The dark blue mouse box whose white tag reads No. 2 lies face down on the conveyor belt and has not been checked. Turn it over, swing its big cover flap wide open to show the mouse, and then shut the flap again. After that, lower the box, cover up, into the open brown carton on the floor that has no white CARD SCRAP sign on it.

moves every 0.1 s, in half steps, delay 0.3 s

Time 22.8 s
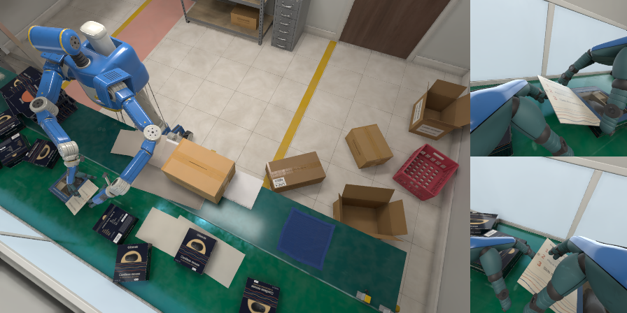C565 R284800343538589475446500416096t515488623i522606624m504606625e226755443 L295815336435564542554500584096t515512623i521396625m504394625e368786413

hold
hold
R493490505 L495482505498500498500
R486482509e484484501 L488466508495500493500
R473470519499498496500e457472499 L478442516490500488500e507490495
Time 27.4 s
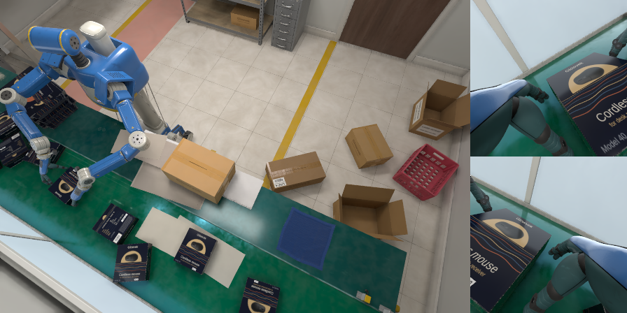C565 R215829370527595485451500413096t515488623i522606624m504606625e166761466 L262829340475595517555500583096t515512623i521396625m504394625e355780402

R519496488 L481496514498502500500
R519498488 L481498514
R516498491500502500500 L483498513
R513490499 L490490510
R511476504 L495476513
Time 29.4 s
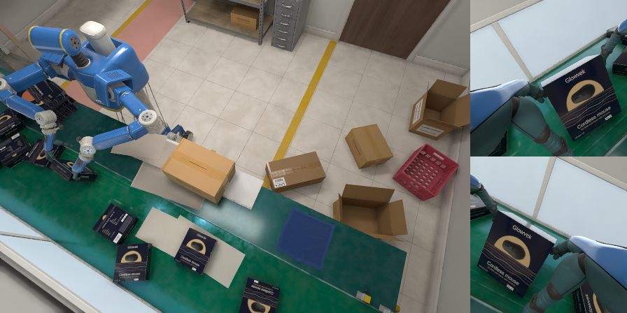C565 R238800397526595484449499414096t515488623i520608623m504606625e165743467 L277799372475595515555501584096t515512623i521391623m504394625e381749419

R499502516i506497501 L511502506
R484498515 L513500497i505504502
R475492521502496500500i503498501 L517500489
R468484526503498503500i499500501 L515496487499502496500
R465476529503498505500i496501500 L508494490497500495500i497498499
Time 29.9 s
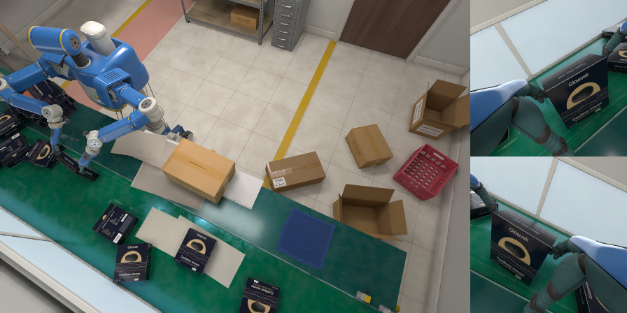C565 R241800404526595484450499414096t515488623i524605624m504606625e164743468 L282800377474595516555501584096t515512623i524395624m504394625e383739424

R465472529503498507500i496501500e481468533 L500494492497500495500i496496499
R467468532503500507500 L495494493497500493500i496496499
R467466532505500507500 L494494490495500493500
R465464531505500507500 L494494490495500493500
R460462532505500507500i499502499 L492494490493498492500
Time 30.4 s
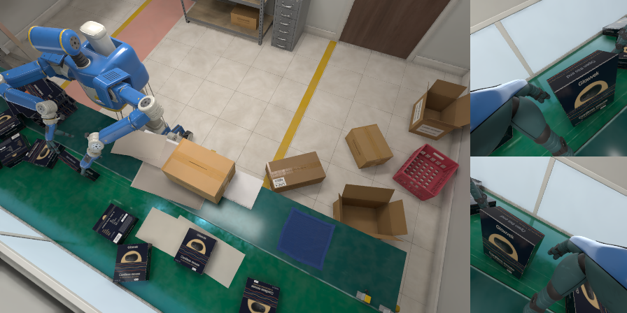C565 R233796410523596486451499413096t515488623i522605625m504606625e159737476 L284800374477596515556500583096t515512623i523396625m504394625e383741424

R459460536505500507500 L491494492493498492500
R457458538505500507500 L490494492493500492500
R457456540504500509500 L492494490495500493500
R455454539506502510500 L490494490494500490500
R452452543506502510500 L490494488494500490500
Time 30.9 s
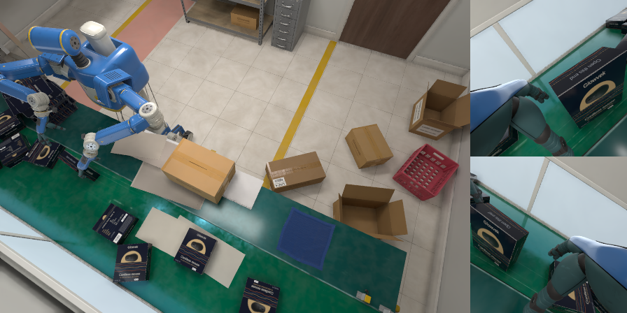C565 R224787418517598490451500413096t515488623i521603625m504606625e154730487 L283799371484598511555500583096t515512623i521396625m504394625e381748419

R450450544506500510500 L488494487494500490500
R447448546506500511500 L488494487494498490500
R445446547506500511500 L488492487492498490500
R442442551508500512500 L487492485492500490500
R444446549508500510500 L489492485492500490500
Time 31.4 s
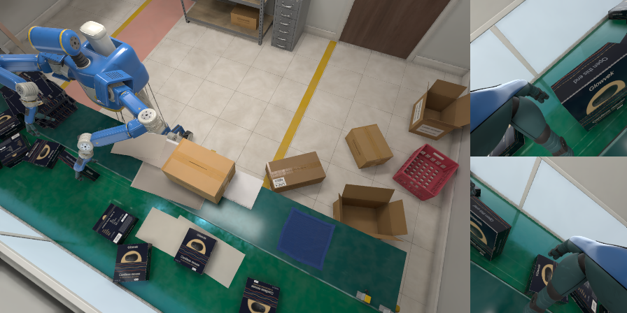C565 R211776428509599495450500413096t515488623i521602625m504606625e150724503 L280799367491599506555500583096t515512623i521396625m504394625e376754413

R457456540506500510500e500484559 L490492490494500490500
R472472527e502488537 L493494494
R487486514 L497496497498500498500
hold
hold
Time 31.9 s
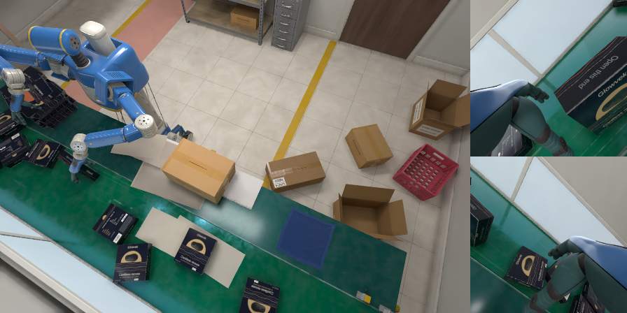C565 R198764439500600500451500413096t515488623i521602625m504606625e149719519 L278798363499600500555500584096t515512623i521396625m504394625e371757409

hold
L487498514t500495501i500504500m500505500
L470498526i500504500
L446498542t500493501i500503500m500505500
L432498551t500493501i500499499m500505500
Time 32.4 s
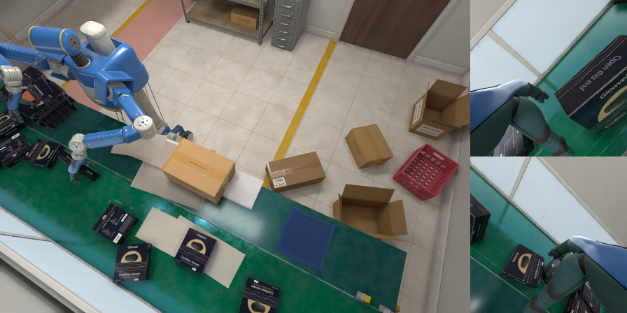C565 R197763440500600500450500413096t515488623i521602625m504606625e149719520 L277798363500600500555500584096t515511623i521398625m504395625e371758408

L422498557498500500500t500494500i500497498m500505500
L425496555t500495500i500496498m500505500
L439496546t500496500i500491498m500505500
L458498534t500495500m500505500
L477498520t500495500m500505500
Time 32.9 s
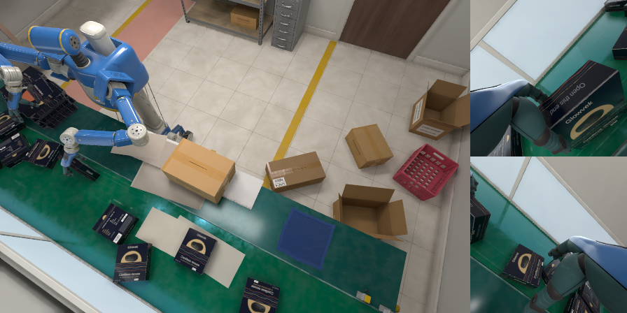C565 R197763440500600500450500413096t515488623i521602625m504606625e149719520 L261798375500600499554500584081t515501624i521405627m504403625e357766399

Lt500496500m500505500
Lt500496500m500505500
Lt500496500m500505500
Lt500496500m500505500
Lt500496500m500505500
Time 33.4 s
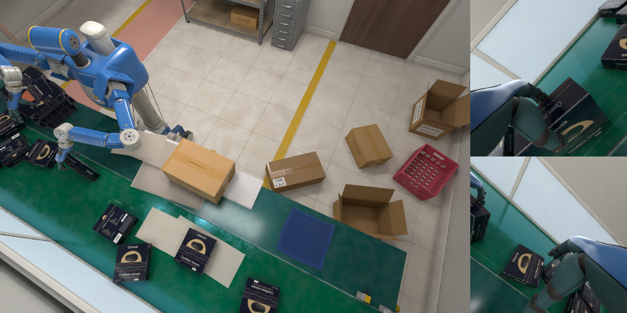C565 R197763440500600500450500413096t515488623i521602625m504606625e149719520 L255798380500600499554500584075t515495624i521398626m504411625e350768396

Lt500496500m500505500
Lt500496500m500505500
Lt500497500m500505500
Lt500497500m500505500
Lt500499500i501500500m500501500
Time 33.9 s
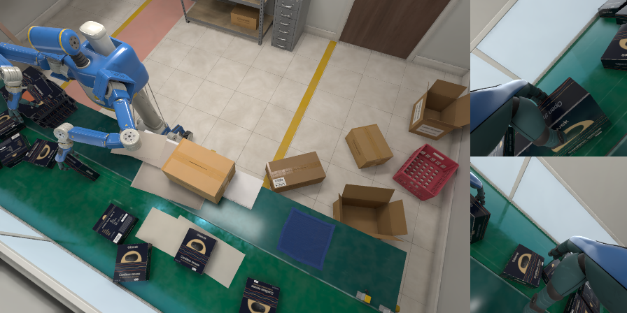C565 R197763440500600500450500413096t515488623i521602625m504606625e149719520 L255798379500600499554500584065t516489624i521398625m504419625e350768396

L500494502t500492499i500504501m500502499
L502480502t500484498i500509502m500505499
L502460502t501483498i500509502m500506499
L502432502t500485498i500506501m500510498
L499412504t500486498m500512497
L499404504m500513497
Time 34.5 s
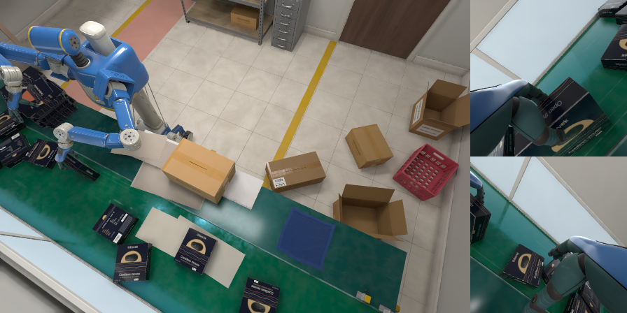C565 R197763440500600500450500413096t515488623i521602625m504606625e149719520 L255796379500600500554500584056t516484624i521408628m504419626e350766396

L500408502t500485498
L502422502e483458492
L502442502
L502466502
hold
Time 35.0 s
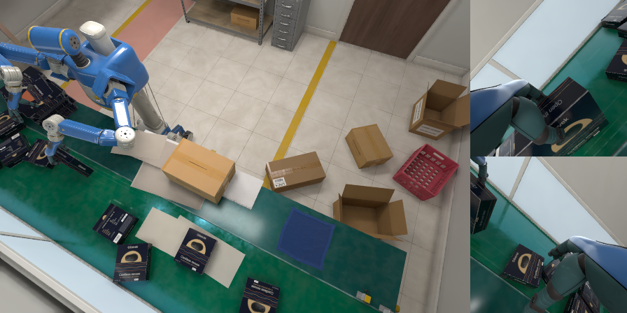C565 R197763440500600500450500413096t515488623i521602625m504606625e149719520 L255776380500600499554500584053t516484624i521412629m504420625e346757393

Lt499484497i500498499m501511498
hold
hold
hold
hold
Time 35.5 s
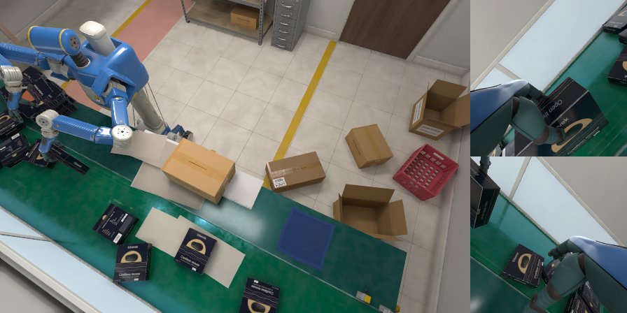C565 R197763440500600500450500413096t515488623i521602625m504606625e149719520 L255770380500600500555500584053t516484624i521412629m504420625e345754393

B497501499
B492502498
B486503498
B481505497
Lt498485497 B475506495
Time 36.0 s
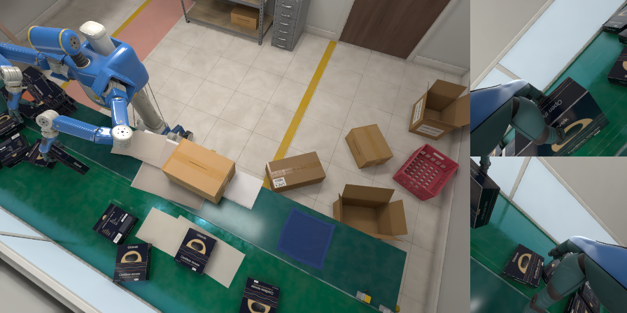C565 R197763440500600500450500413096t515488623i521602625m504606625e150719522 L255771380500600500555500584053t516484624i521412629m504419626e346754394

B469507493
B464508493
B459509492
B455510491
B450512490
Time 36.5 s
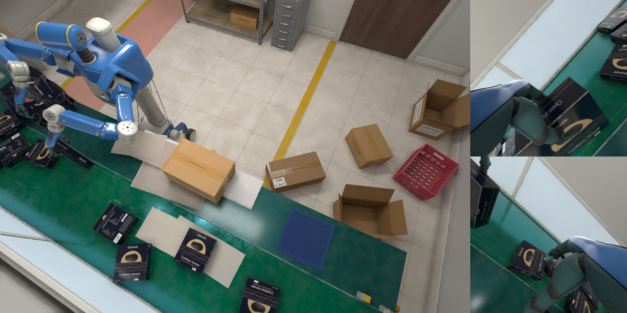C565 R205763452500600500449500414096t515488623i521602625m504606625e160719535 L262771390500600500556500583053t515484624i521412629m504419626e354754403

B446513489
B443513488
B439514487
B437515487
B433516487
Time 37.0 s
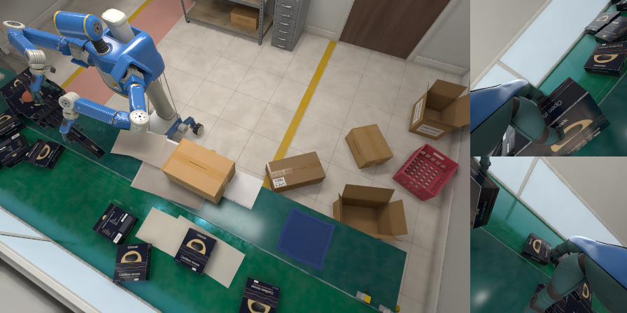C565 R221763474500600500446500416096t515488623i521602625m504606625e181719560 L275771411500600500559500581053t515484624i521412629m504419626e369754421

B432516486
B431516486
B429516486
B428517485
B428517485
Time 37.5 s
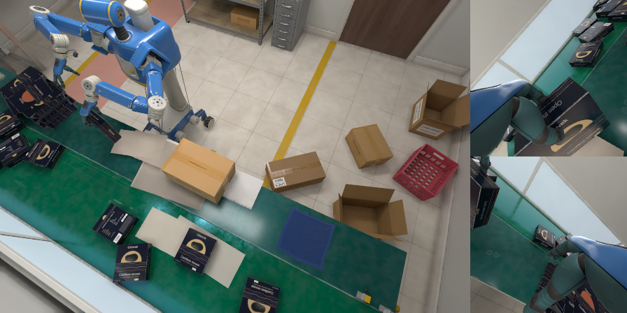C565 R245763504500600500441500419096t515488623i521602625m504606625e209719592 L296770438500600499563500578053t515484624i521412629m504419626e389754444

B427517485
B428517486
B429517486
B432516486
B434515486
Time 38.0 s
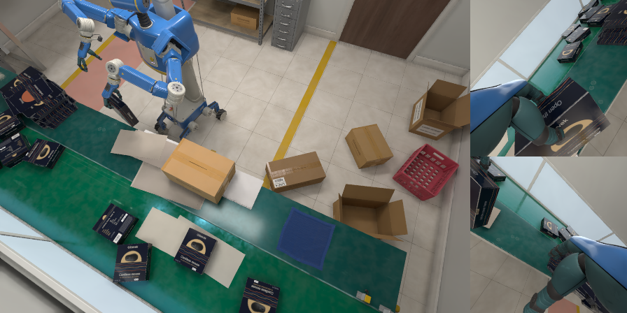C565 R272763535500600500437500422096t515488623i521602625m504606625e241719625 L319770466500600499567500574053t515484624i521412629m504419626e413754467

Lt501484498 B435515486
B438515487
B442514489
B445513489
B450511490
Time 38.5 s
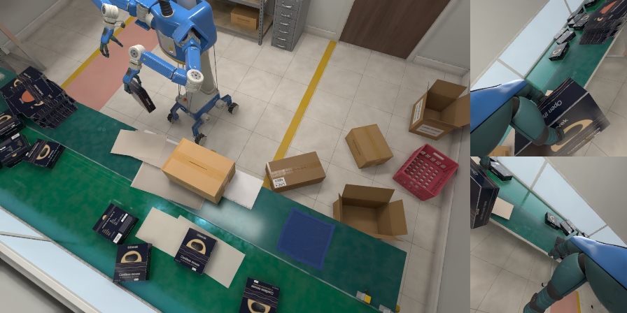C565 R299763562500600500433500426096t515488623i521602625m504606625e272719653 L342770491500600499571500570053t515484624i521412629m504419626e436754486

B454510490
B458510491
B463509493
B467507494
B473506494
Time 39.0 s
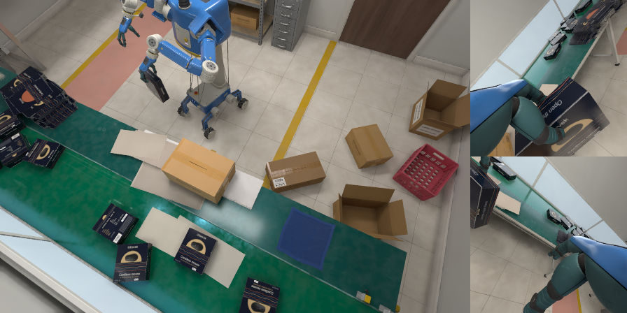C565 R321763582500600500430500428096t515488623i521602625m504606625e296719674 L361770509500600499574501567053t516484625i521412629m504419626e453754501

B479505495
B485504497
B490502499
hold
B500502502
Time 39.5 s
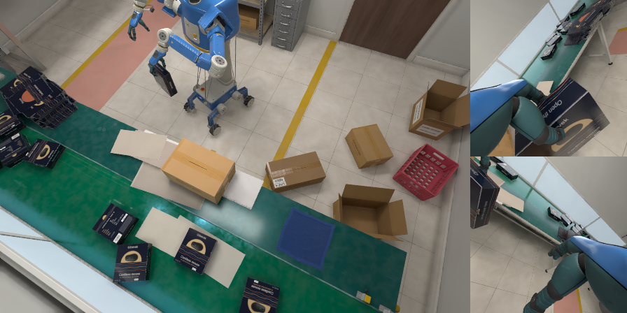C565 R333763593500600500429500430096t515488623i521602625m504606625e309719683 L372770519500600499575501566053t516484625i521412629m504419626e463754507

Lt499485497 B501506506
B501512510
B502518515
B503523521
B503528526
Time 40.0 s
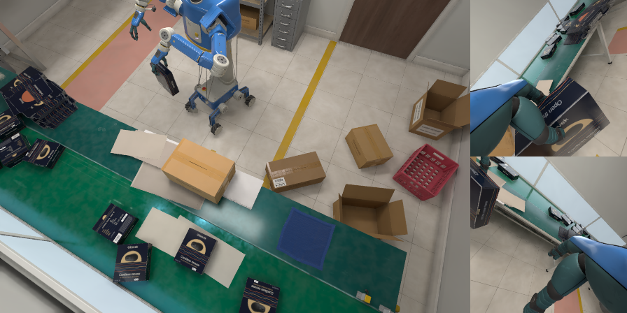C565 R335763592500600500429500429096t515488623i521602625m504606625e311719680 L374770519500600499575500567053t516484624i521412629m504419626e467754507

B504532530
B504536533
B504540537
B504546542
B505549546
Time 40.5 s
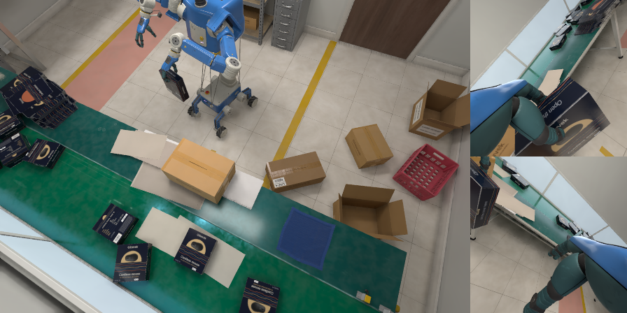C565 R350763571500600500436500423096t515488623i521602625m504606625e317719655 L396770502500600499568500573053t515484624i521412629m504419626e491754498

B505553549
B505558553
B505561555
B505562558
B505566562
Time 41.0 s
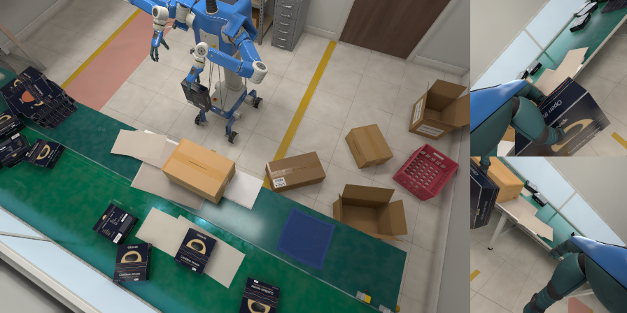C565 R380763538500600500450500413096t515488623i521602625m504606625e336719613 L437770478500600499555500584053t515484624i521412629m504419626e534754490

B506568563
B506570564
B505571566
B505572567
B505574568
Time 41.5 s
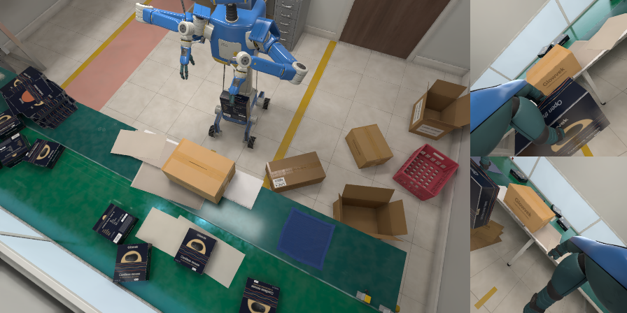C565 R430763502500600500471500404096t515488623i521602625m504606625e370719565 L499770456500600499534500594053t515484624i521412629m504419626e592754490

B506576570
R505496503 B505575569
B505575569
B505575569
B506573568
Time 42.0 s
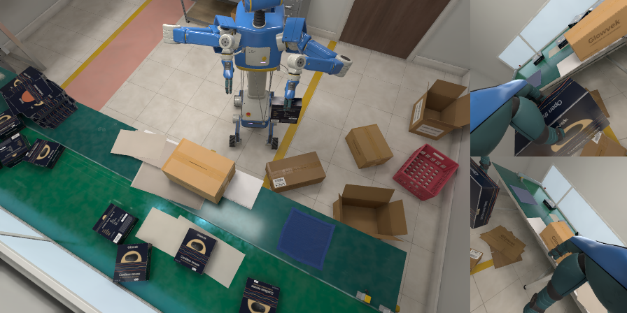C565 R494763477500600500496500400096t515488623i521602625m504606625e420719522 L573770450500600500509500600053t515484624i521412629m504419626e653754507

B505573568
B505570565
B505568563
B506565560
B505563558
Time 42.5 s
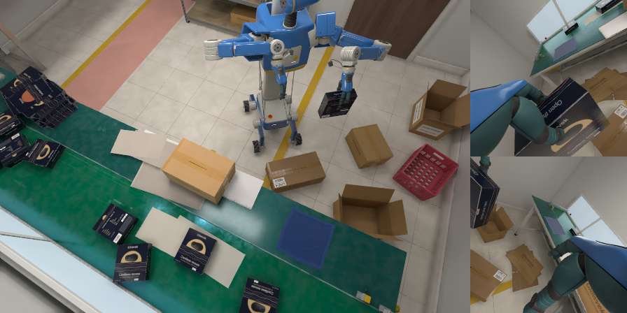C565 R563763468500600500522500402096t515488623i521602625m504606625e479719494 L646771463500600500484500599053t515484624i521412629m504419626e708754538

B505560556
B505557553
B505554550
B504550546
B504546543
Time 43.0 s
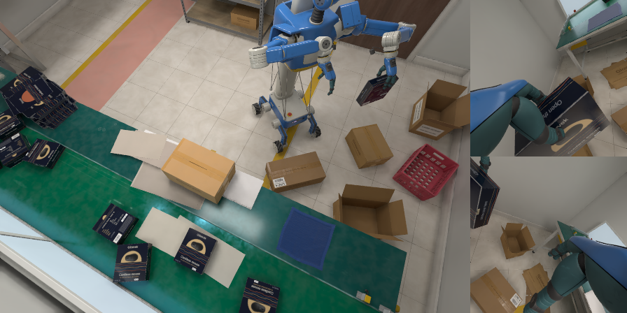C565 R622763476500600500543500410096t515488623i521602625m504606625e533719482 L704771489500600500462500593053t515484624i521412629m504419626e747754574

B504542539
B504537534
B504532530
B503528526
B503523521
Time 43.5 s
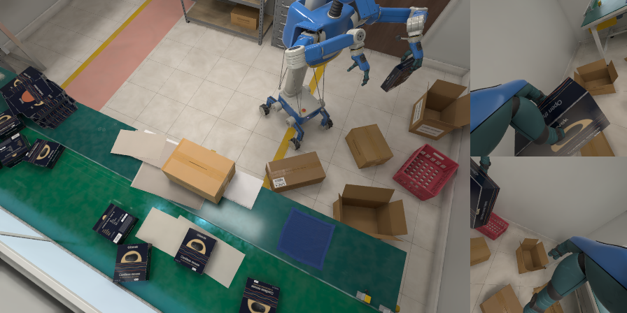C565 R663763490499600500557500418096t515488623i521602625m504606625e572719481 L742771516500600500448500585053t515484624i521412629m504419626e770754605

B502517516
B502512512
B501507507
hold
hold
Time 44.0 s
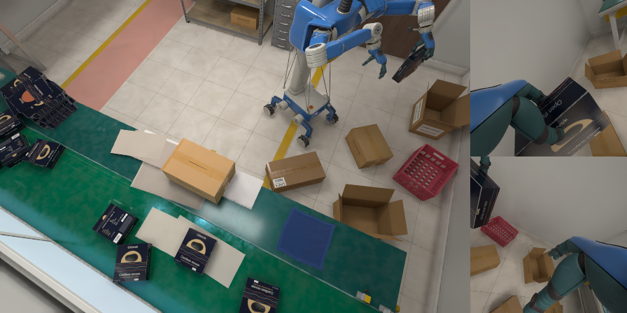C565 R684763499500600500564500423096t515488623i521602625m504606625e591719482 L760771532500600500441500581053t515484624i521412629m504419626e779754621

hold
hold
hold
hold
R498500502 L498498502
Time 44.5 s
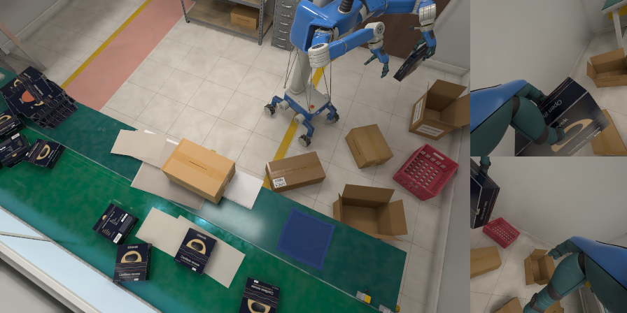C565 R684763499500600500564500423096t515488623i521602625m504606625e592719482 L761770533501600500440500580053t515484624i521412629m504419626e780754622

R498508502e500512500 L498506502e500510498
R498520502e500524500 L498518502e500522498
R498530502e502534498 L498528502e500534498
R498536502e500538498 L498534500e500538498
R498546502e500544498 L498544502e500544500
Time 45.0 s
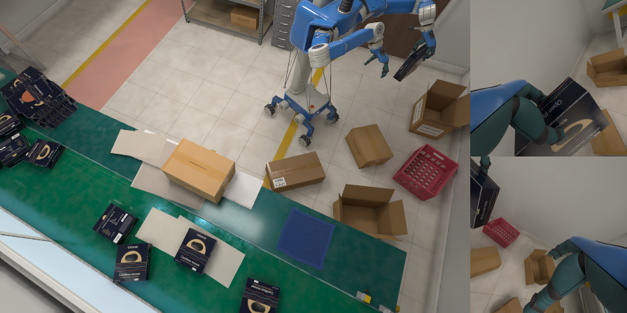C565 R685765500500600500564500423096t515488623i521602625m504606625e593721482 L761772533501600500440500580053t515484624i521411629m504419626e780757622

R498552502e502548498 L498550502e500550502
R498548502e502548498 L498546502e500548500
R498540502e502546498 L498540502e500546498
R498538502e502542500 L498536502t498486498i499498499e500542498
R498542502e502544500 L498540502e500544500
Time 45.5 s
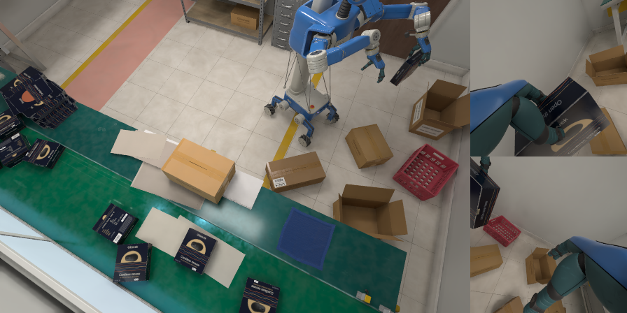C565 R685776500500600500564500423096t515488623i521602625m504606625e593732482 L761783533501600500440500580054t515484624i521411628m504419626e780768623

R498542502e502546500 L498540502e500544498
R498544502e502548498 L498542502e500548498
R498536502e502542500 L498536502e500542498
R500538502e502542500 L498538502e500542498
R498542502e502546500 L498540502e500544498
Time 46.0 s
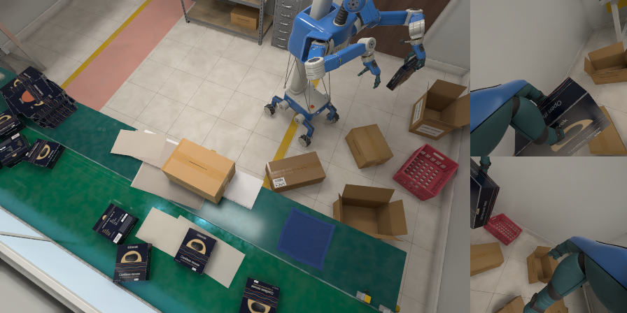C565 R684787500500600500564500423096t515488623i521602625m504606625e593744482 L761795533500600500440500580054t514484624i520412628m504419626e780779623

R498542502e500546498 L500540502e500546498
R498538500e500542498 L500536502e500542498
R500536500e502540500 L498534502e500538498
R498538502e502542500 L498538502t500485498i501497499e500542498
R497540503e502544500 L498540502e500544498
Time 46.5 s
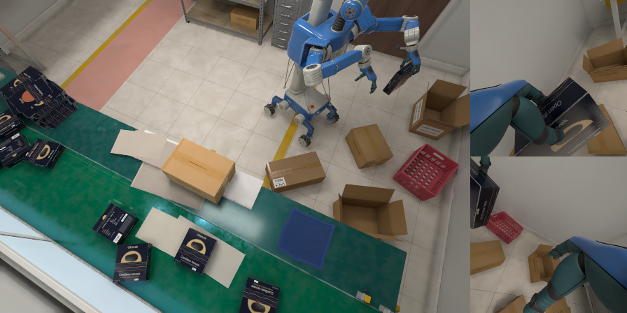C565 R684798500500600500564500423096t515488623i521602625m504606625e593755482 L761806533500600500440500580054t514484624i520412628m504419626e780790623

R498540502e500544500 L500538502e500544498
R500542502e502546498 L498540502e500544498
R498542502e502546498 L498540502e500544498
R498540502e500544500 L498538502e500542498
R498542502e500544500 L500538502e500544498
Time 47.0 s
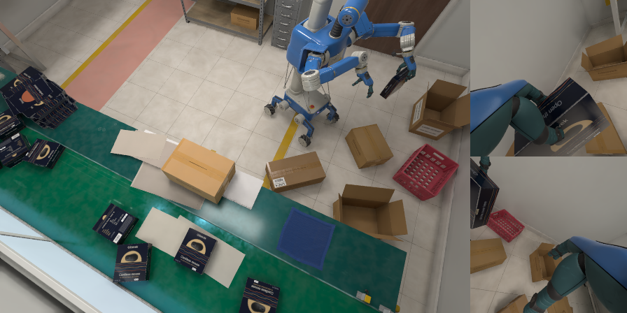C565 R685809500500600500564500423096t515488623i521602625m504606625e593765482 L761817533500600500440500580054t514484624i520412629m504419626e780801623

R500538502e502544500 L500536500e500542498
R500534502e502544500 L498534500e501542496
R498528500e500540502 L498526502e499538496
R498518500e500528500 L498516502e500526498
R498508502
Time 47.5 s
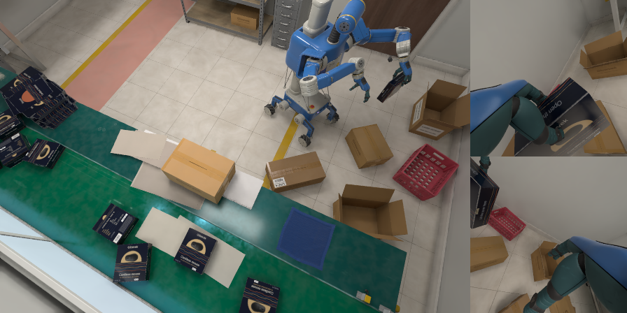C565 R685820500500600500564500423096t515488623i521602625m504606625e593777482 L761827533500600500440500580054t514484624i520412629m504419626e780812622

Lt501485498
L500498502
hold
hold
hold
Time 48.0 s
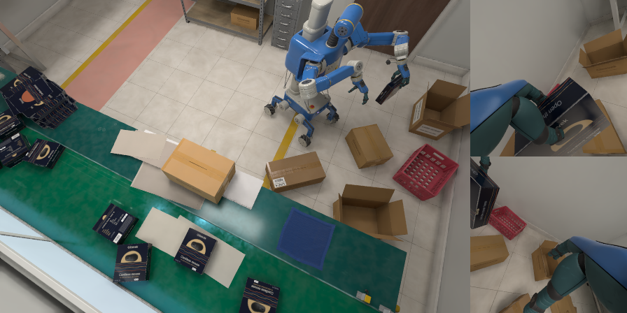C565 R684823500500600500564500423096t515488623i521602625m504606625e593780482 L761831533501600500440500580054t515484624i520412628m504419626e780815622

hold
R498504502e500508500 L498504502e500508498
R500514502e500518500 L498514502e500518498
R500526502e502528500 L500524502e500530498
R500534500e502538500 L500532500e500538498
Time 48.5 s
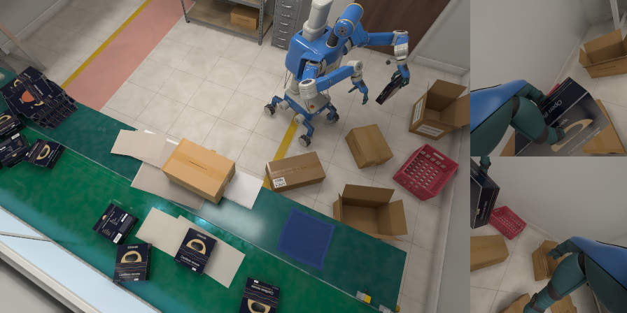C565 R684824500500600500564500423096t515488623i521602625m504606625e593780482 L761831533501600500440500580054t515484624i520412628m504419626e780815622

R498542500e500546500 L498540500e500546498
R498552502e500552498 L498550502e500552500
R498556502e501552496 L498554502e500554502
R498550502e502548498 L500550502e500548502
R500542502e500544500 L498540500e500544500
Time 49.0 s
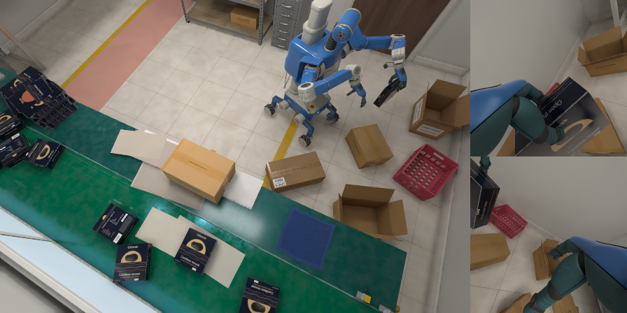C565 R685834500500600500564500423096t515488623i521602625m504606625e593790482 L761842533500600500440500580054t515484624i520412628m504419626e780825622

R498544502e502548500 L498542502e500546500
R498546502e500548498 L498544502e500548498
R498542500e500546498 L500542502e500546500
R500538502e502542500 L500536502e500542498
R500540502e502544500 L498538502e500544498
